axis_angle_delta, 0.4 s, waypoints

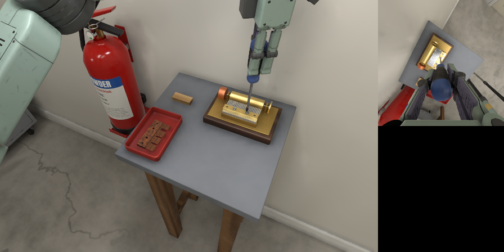R 546 -491 226, 0 1 -100, -99 -16 0, 28. Base. Camera 116 -397 547, 62 8 -78, 7 -100 -5

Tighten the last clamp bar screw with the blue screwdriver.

position: 0.1 -0.1 0.1; rotation: -0.01 -0.01 1.00 56.5; gripper: 0.0
